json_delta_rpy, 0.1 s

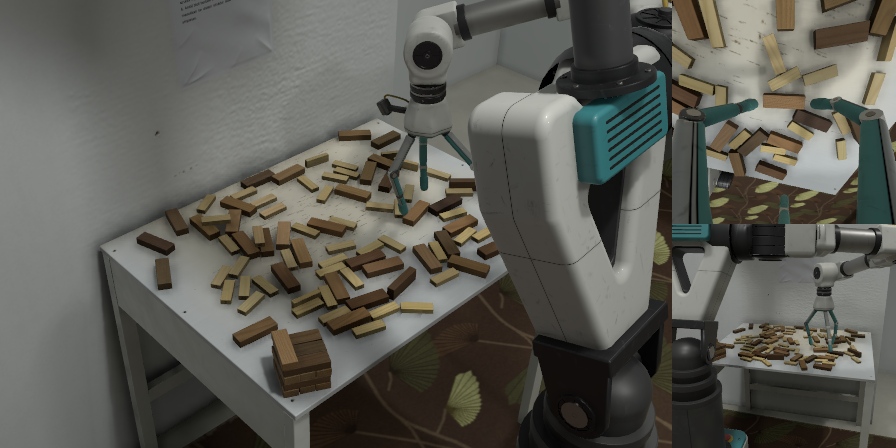R 504 -334 42, -7 -2 -100, -26 -96 4, 145, tips 0 -49 200, 43 25 199, -119 69 177. Base. Camera -222 681 881, 55 -59 -59, -73 -69 1

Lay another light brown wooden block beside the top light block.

{"arm": {"position": {"x": 0.2, "y": -0.4, "z": -5.9}}}
